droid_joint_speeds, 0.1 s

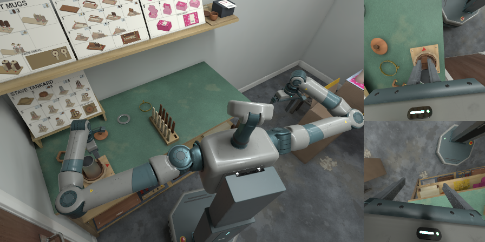R joints 51 89 -25 136 -71 108 -131, 336 -447 296, 0 0 -100, 0 100 0, 128. L joints 101 105 -98 113 90 -93 118, 333 642 172, 1 -2 -100, -94 -35 0, 21. Torso joints 754. Base. Camera -332 374 1226, 60 -19 -78, -24 -97 6

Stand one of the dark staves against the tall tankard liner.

[0.00, 0.00, 0.00, 0.00, 0.00, -0.01, -0.01, 0.00, -0.04, 0.01, -0.04, -0.04, -0.02, 0.08, -0.05, 1.00, 0.000, 0.000, 0.000, 0.00]
